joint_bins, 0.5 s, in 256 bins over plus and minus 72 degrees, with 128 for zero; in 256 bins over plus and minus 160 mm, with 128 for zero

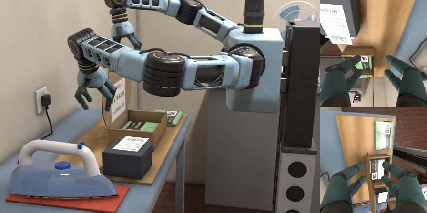R joints 119 24 -106 66 -57 106 42, 509 -146 279, -21 0 -98, -98 1 21, 36, tips 19 -26 131, 19 26 131, -19 26 131, -19 -26 131. L joints 96 55 -87 91 -66 83 36, 511 195 194, 0 -42 -91, 100 -1 0, 52, tips 19 34 131, 19 -34 131, -19 -34 131, -19 34 131. Torso joints 690. Base. Camera 55 1426 561, 20 -94 -28, -98 -21 0

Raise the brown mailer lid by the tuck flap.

125 112 131 117 130 127 134 43 128 136 128 128 121 128 128 121 128 128 135 128 128 128 128 128 128 128 128 119 128 128 128 128 128 128 128 128 128 128 128 128 128 128 128 128
